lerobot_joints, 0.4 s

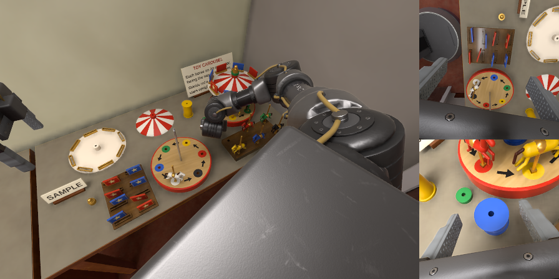R joints 56 53 -94 96 -54 -70 -7, 516 -501 85, 48 -57 -67, -77 -64 0, 80. L joints 123 2 -119 84 -66 36 -123, 551 55 423, 0 0 -100, 91 -41 0, 110. Torso joints 870. Base. Camera 103 -52 758, 43 -43 -80, -71 -71 0
{"right_j1.pos": 56.4, "right_j2.pos": 53.3, "right_j3.pos": -94.0, "right_j4.pos": 96.0, "right_j5.pos": -54.4, "right_j6.pos": -70.4, "right_j7.pos": -7.2, "right_grip.pos": 73, "left_j1.pos": 123.5, "left_j2.pos": 1.8, "left_j3.pos": -118.7, "left_j4.pos": 84.3, "left_j5.pos": -66.4, "left_j6.pos": 35.8, "left_j7.pos": -122.9, "left_grip.pos": 100, "t1.pos": 869.9, "forward.pos": 0.0, "left.pos": 0.0, "turn_left.pos": 0.0}

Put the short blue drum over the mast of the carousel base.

{"right_j1.pos": 57.6, "right_j2.pos": 52.2, "right_j3.pos": -99.9, "right_j4.pos": 92.0, "right_j5.pos": -44.2, "right_j6.pos": -68.0, "right_j7.pos": -12.7, "right_grip.pos": 73, "left_j1.pos": 123.4, "left_j2.pos": 1.8, "left_j3.pos": -118.7, "left_j4.pos": 84.2, "left_j5.pos": -66.4, "left_j6.pos": 35.8, "left_j7.pos": -122.9, "left_grip.pos": 100, "t1.pos": 869.9, "forward.pos": -0.1, "left.pos": 0.0, "turn_left.pos": 0.0}
